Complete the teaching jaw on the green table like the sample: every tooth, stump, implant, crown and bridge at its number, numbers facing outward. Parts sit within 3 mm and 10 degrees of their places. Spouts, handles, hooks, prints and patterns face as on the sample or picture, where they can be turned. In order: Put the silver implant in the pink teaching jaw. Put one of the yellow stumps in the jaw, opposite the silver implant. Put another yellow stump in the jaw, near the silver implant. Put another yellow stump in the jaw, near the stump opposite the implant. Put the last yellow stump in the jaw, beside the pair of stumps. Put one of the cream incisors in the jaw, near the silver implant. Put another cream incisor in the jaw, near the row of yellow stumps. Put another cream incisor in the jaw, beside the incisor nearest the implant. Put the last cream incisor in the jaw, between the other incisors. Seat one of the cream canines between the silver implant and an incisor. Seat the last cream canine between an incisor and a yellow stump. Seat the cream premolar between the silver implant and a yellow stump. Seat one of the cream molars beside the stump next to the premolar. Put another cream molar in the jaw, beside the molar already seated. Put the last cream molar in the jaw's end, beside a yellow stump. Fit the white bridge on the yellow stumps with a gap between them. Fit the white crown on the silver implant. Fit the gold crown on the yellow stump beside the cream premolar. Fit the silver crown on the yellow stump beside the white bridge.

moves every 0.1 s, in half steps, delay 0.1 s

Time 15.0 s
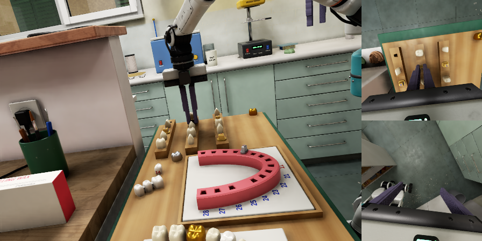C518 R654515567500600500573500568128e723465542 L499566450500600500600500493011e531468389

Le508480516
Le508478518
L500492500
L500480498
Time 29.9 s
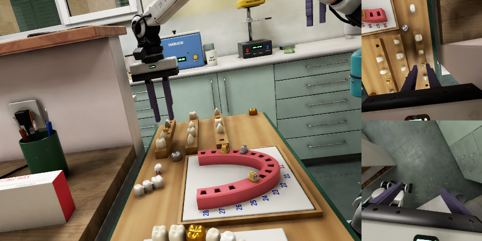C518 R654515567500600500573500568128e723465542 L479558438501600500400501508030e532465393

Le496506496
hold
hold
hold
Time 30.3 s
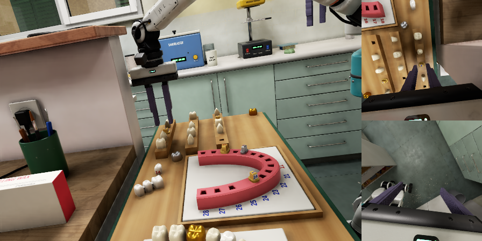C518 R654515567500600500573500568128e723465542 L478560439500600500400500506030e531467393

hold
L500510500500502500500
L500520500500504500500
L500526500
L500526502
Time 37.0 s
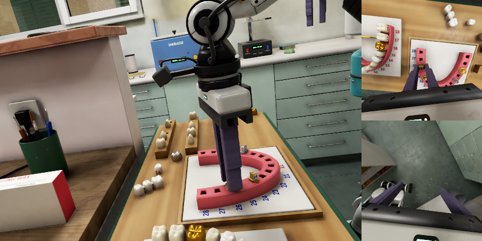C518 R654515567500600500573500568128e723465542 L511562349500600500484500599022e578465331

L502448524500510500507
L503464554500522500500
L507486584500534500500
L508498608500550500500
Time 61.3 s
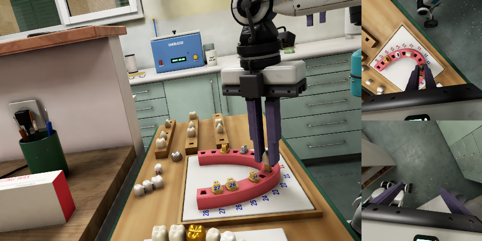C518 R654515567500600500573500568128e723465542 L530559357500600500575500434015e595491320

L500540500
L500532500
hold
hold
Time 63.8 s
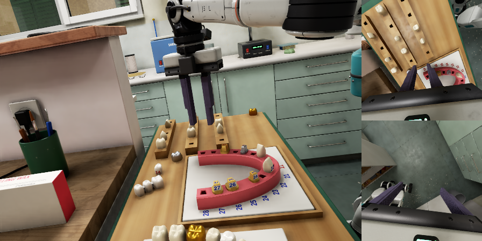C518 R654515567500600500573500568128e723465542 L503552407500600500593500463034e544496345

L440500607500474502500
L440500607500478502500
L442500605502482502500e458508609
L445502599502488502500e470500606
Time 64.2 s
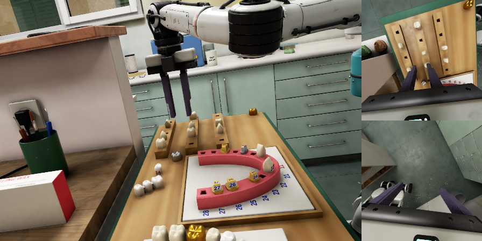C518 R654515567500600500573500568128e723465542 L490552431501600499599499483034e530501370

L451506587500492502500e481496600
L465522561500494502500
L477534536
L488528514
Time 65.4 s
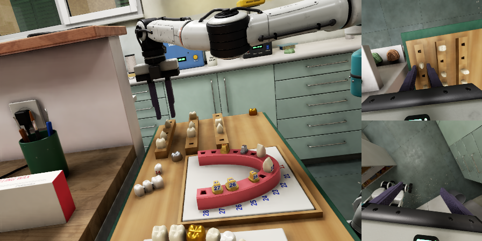C518 R654515567500600500573500568128e723465542 L479559451500600500600500491034e525503393

L498530498
L498530498
L500522500
L502512500500500500473
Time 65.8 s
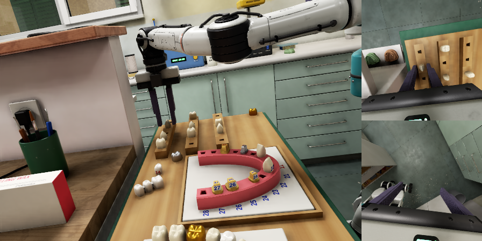C518 R654515567500600500573500568128e723465542 L479566451500600500600500492034e525505393

L500506500
hold
hold
hold
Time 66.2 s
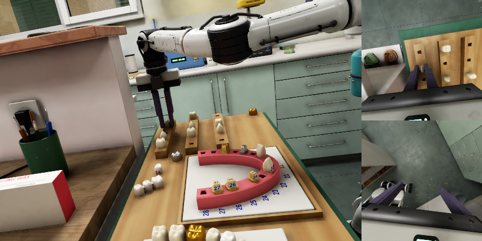C518 R654515567500600500573500568128e723465542 L479567451500600500600500492017e525506393

hold
L500498500
L500488500
L502472498
L506446490
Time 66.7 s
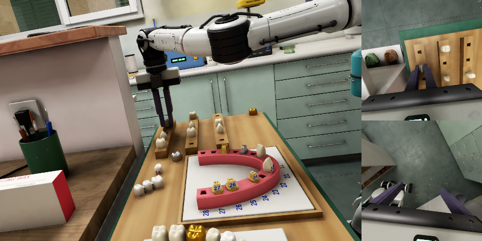C518 R654515567500600500573500568128e723465542 L479565451500600500600500492016e525505393

L514426478
L533426452500498500500
L549442427500496500500
L559466407500494498500
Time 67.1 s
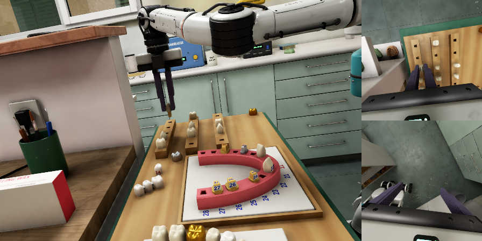C518 R654515567500600500573500568128e723465542 L484550444499600500600501493016e525501386

L568490397500492496500
L572500395498490496500
L572502395498488498500
L572502393500486498500
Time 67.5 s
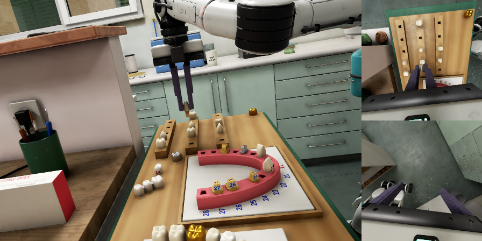C518 R654515567500600500573500568128e723465542 L498547421499600500600501499016e533499361

L572500393500486496500
L572500395500488496500e591478407
L572502395500488498500e603486416
L572502393500488498500e613486426
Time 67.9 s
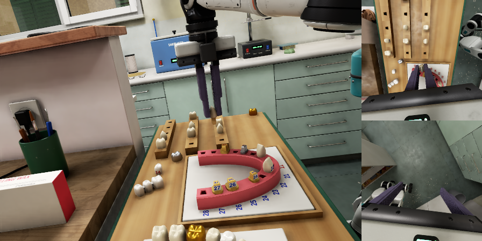C518 R654515567500600500573500568128e723465542 L514547398499600500600501509016e552494338

L570502395500490498500e621486436
L565502401500492498500e621492450
L559502411498494498500e607502466
L543506437
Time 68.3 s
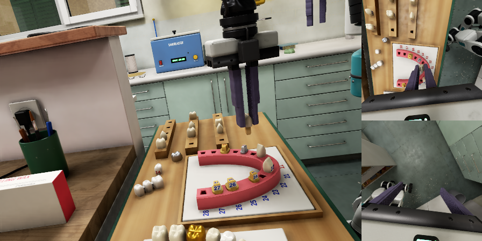C518 R654515567500600500573500568128e723465542 L528547375499600501599501516016e578491323

L525510462
L510514482
L502514494
hold
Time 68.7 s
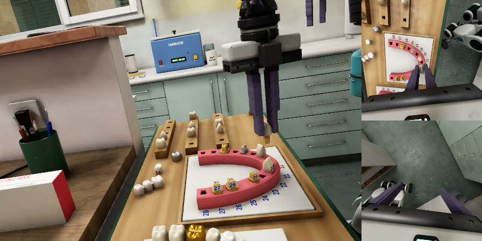C518 R654515567500600500573500568128e723465542 L533550368500600500599500517016e591492320

L500502500
hold
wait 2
L500510498
L502520498
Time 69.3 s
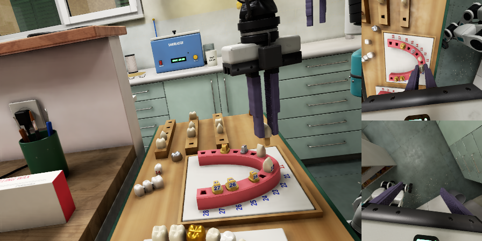C518 R654515567500600500573500568128e723465542 L533550368500600500599500517016e591492320

L500524500
L500526500
L500522500
L500516500
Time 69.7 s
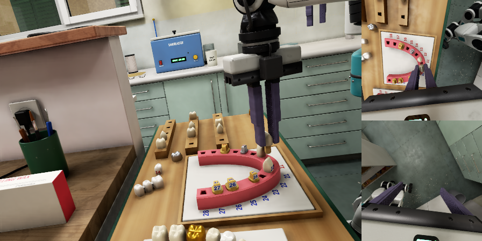C518 R654515567500600500573500568128e723465542 L533556368500600500599500517016e591492320

L500512500
L500512500
L500516500
L500522500
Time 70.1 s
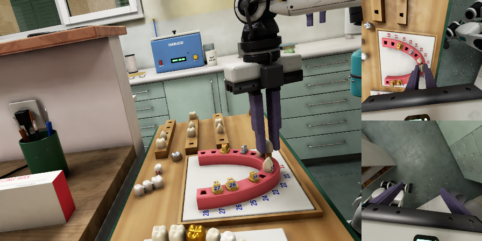C518 R654515567500600500573500568128e723465542 L533559367500600500599500517016e592492320

L500532500e498510500
L500538500
L500530500
hold
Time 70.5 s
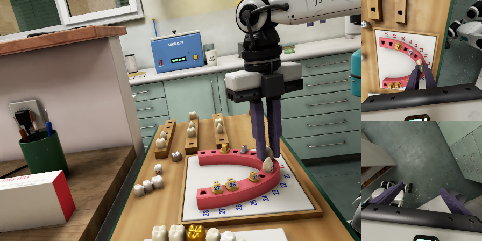C518 R655515567500600500573500568128e723465542 L533563368499600500599501517016e592493320

hold
hold
L502508500
L502502500502500498510
hold
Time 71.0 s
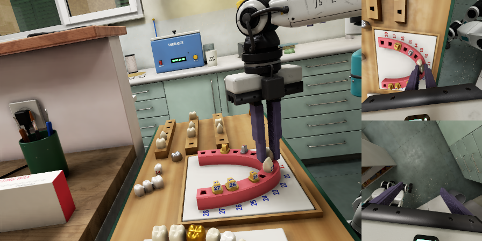C518 R654515567500600500573500568128e723465542 L533564368499600500599501517016e592493320

hold
hold
L498498500
L498486500
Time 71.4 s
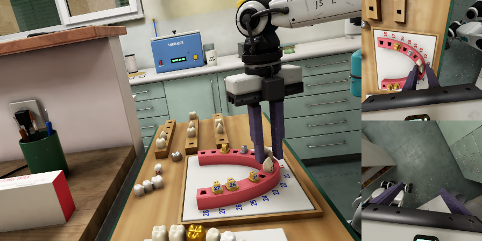C518 R654515567500600500573500568128e723465542 L534564368500600500599500517026e592493320

L500472502
L498456508
L494446520500502500508
L485462550500506500500e442500513
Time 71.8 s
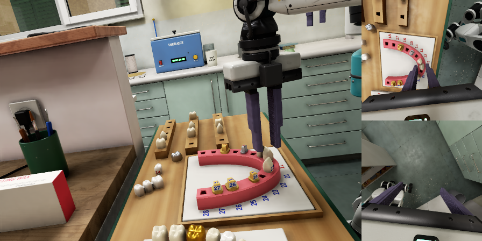C518 R654515567500600500573500568128e723465542 L533556369500600501599500517026e591492320

L477484580500510500500e414504521
L468496604500514500500e389504534
L464500615500518500500e375504552
L462502621500520500500e373512566
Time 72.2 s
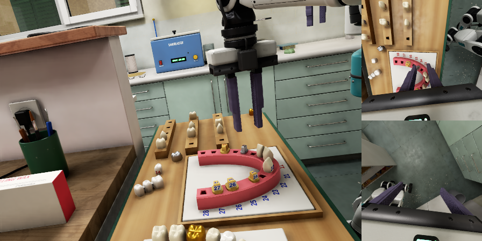C518 R654515567500600500573500568128e723465542 L527552388500600500600500508034e574493325

L464502621500520500500
L466502616502516500500
L468506604502514500500
L477520574502510502500
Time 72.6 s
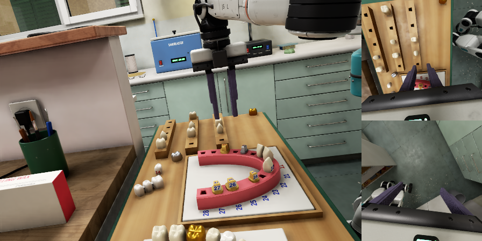C518 R654515567500600500573500568128e723465542 L520553414501600500600499494034e547495342

L487534544
L494530520
L498518506
L500508500500502500500
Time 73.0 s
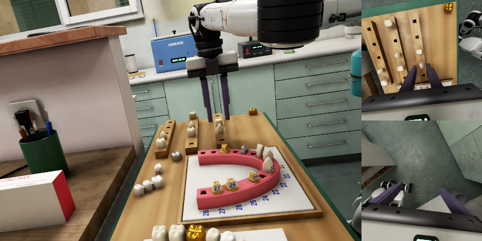C518 R654515567500600500573500568128e723465542 L517559422500600500600500491034e539498351

hold
hold
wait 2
L500510500500498500500
L500522500500496500500
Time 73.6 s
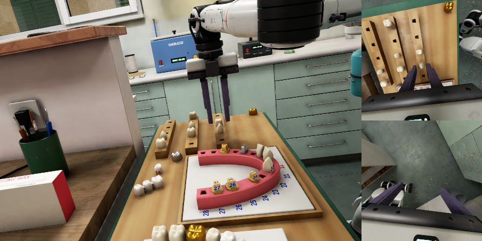C518 R654515567500600500573500568128e723465542 L517559422500600500600500490034e540498351

L498530498
L498530498
L500522500
L500512500500500500473
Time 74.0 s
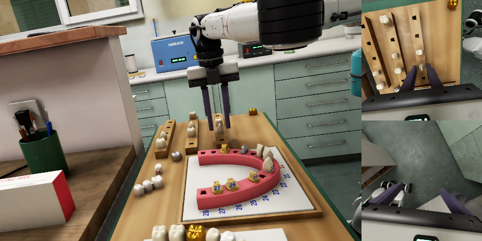C518 R654515567500600500573500568128e723465542 L517565422500600500600500492034e540498351

L500506500
hold
hold
hold
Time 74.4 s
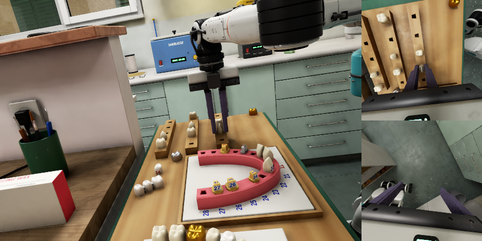C518 R654515567500600500573500568128e723465542 L517567422500600500600500492017e540498351

hold
L500498500
L500488500
L500476500
L502452498
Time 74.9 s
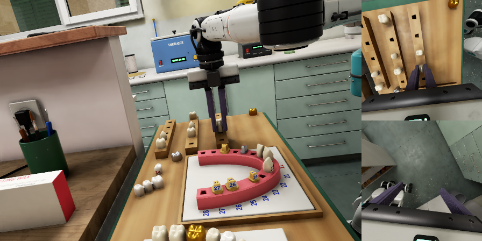C518 R654515567500600500573500568128e723465542 L517565422500600500600500492016e540498351

L504430490
L508426468500502500500
L515438442500506500500
L523464414500510500500
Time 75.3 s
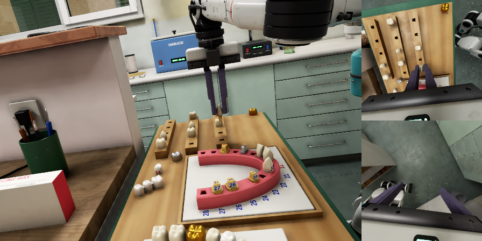C518 R654515567500600500573500568128e723465542 L518551417500600500600500491016e542497348

L530486394500512498500e583490423
L532498386498516498500e597496423
L530500384498518500500e607496432
L532500384498518500500e613496442
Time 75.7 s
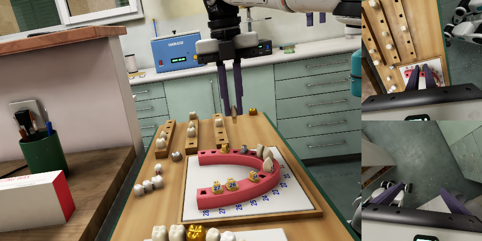C518 R654515567500600500573500568128e723465542 L524547394500600501598501480016e559494332

L532500384498516498500
L530500392500514498500e608484468
L525502406500510500500e596482479
L517506434498506500500
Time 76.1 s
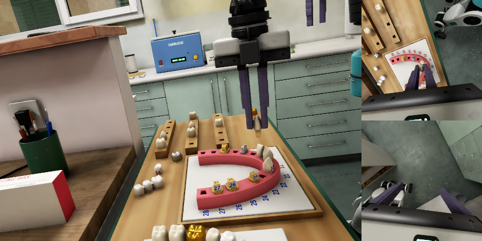C518 R654515567500600500573500568128e723465542 L531547369500600501595500469016e585493321

L509512460498504500500
L502514482
L500512494
hold
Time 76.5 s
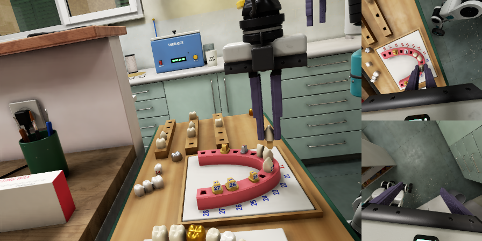C518 R654515567500600500573500568128e723465542 L533550362500600501594500467016e595492320

hold
L500500502
hold
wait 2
L500510500
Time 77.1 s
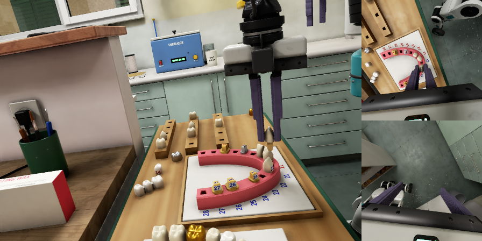C518 R654515567500600500573500568128e723465542 L533550362500600500594500467016e595492320

L500520500
L498524498
L500526498
L500522500
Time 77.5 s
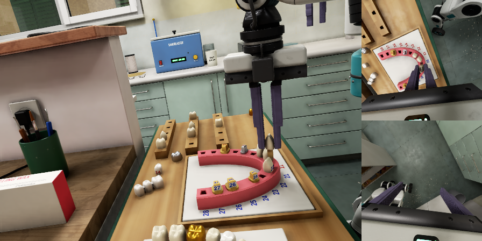C518 R654515567500600500573500568128e723465542 L533555362500600500594500467016e595492320

L500516500
L500512500
L500512500
L500518500
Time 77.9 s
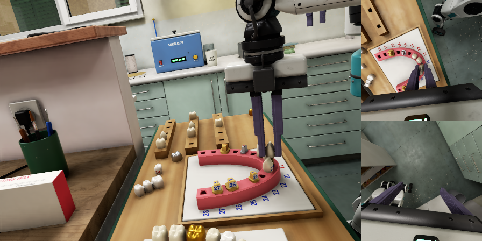C518 R654515567500600500573500568128e723465542 L533558362500600500594500467016e595492320

L500522500
L500532500e498510500
L500540500
L500532500
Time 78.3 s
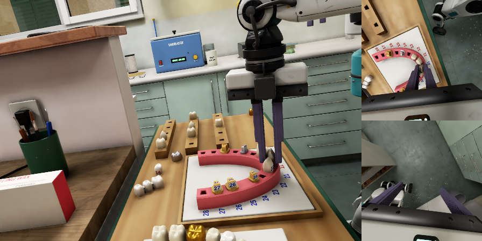C518 R655515567500600500573500568128e723465542 L533562362500600500594500467016e595493320

hold
hold
L502508500
L502502500500500498510
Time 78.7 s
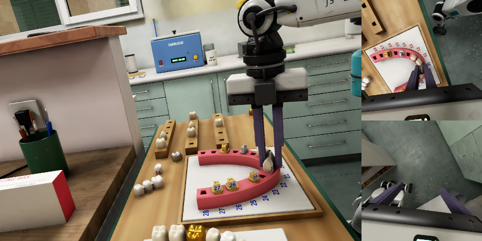C518 R655515567500600500573500568128e723465542 L533564362499600500594501467016e595494320

hold
hold
hold
L500496500
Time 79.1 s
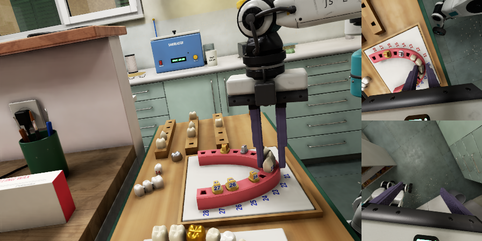C518 R654515567500600500573500568128e723465542 L533564362500600500594500467026e595493320

L500486500
L498474500
L496458506
L492446518500500500509e480498502
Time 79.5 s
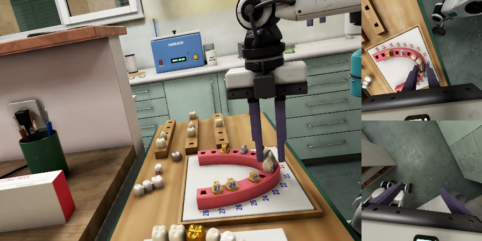C518 R654515567500600500573500568128e723465542 L533560362500600500594500467026e595493320

L479460546500498500500e448500507
L465482571500494500500e416498517
L455496593500492500500e396498526
L450500607500490500500e381504540
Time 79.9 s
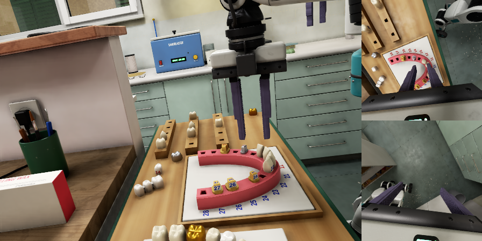C518 R654515567500600500573500568128e723465542 L527552374500600500595500470035e584492322

L448500611500488500500
L446500613500488500500
L446500613502486502500
L448502613502486502500
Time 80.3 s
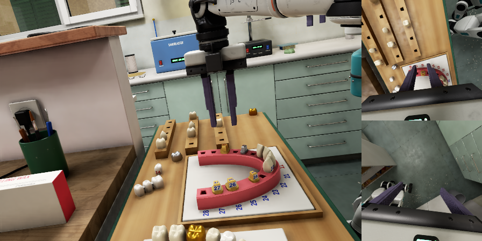C518 R654515567500600500573500568128e723465542 L516552399501600499598499478035e557493334

L448500613500486500500
L446500611500488502500
L450502605502492502500
L457506593502494502500
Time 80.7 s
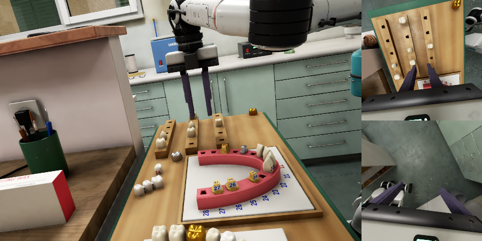C518 R654515567500600500573500568128e723465542 L504553424501600500599499488035e537498354

L467518568e469506564
L479530540500498502500
L490526518
L496518504
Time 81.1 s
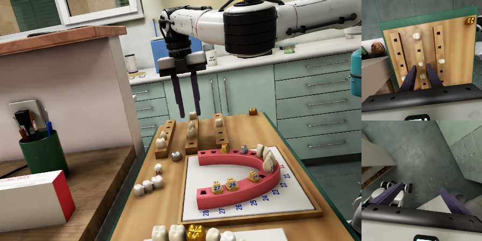C518 R654515567500600500573500568128e723465542 L498557437501600499600499491035e530501369

hold
L500502498
hold
hold
hold
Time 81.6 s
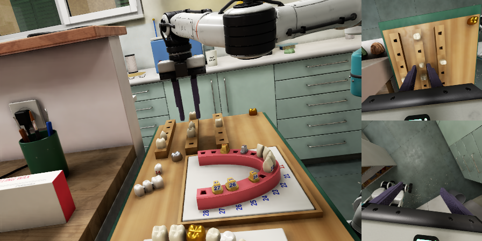C518 R654515567500600500573500568128e723465542 L498559437500600500600500491035e530501370

L500512500500502500500
L500524500500504500500
L500530500
L500532500
